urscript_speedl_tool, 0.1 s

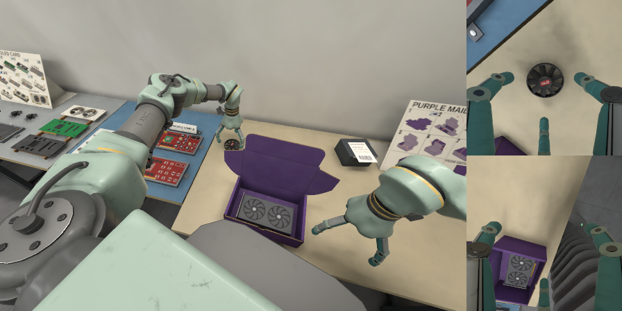R 297 483 149, 0 100 0, -51 0 -86, 142, tips 0 -82 146, 68 40 146, -68 39 147. L -6 586 610, 0 100 0, 32 0 95, 108, tips 0 62 147, 54 -31 147, -54 -31 147. Base. Head 31 49. Camera 642, 0 76 65, 100 0 0

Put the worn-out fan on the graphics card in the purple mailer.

speedl(in_tool([0.000, 0.000, 0.000, 0.00, 0.00, 0.00]), a=5) # right
rq_move(0) # right
set_thumb([0.000, 0.000, 0.000]) # right
set_index([0.000, 0.000, 0.000]) # right
set_middle([0.000, 0.000, 0.000]) # right
speedl(in_tool([0.006, 0.006, 0.109, 0.00, 0.00, 0.00]), a=5) # left
rq_move(63) # left
set_thumb([0.000, 0.000, 0.000]) # left
set_index([0.000, 0.000, 0.000]) # left
set_middle([0.000, 0.000, 0.000]) # left
set_base([0.000, 0.000, 0.00])
set_head([0.00, 0.00])
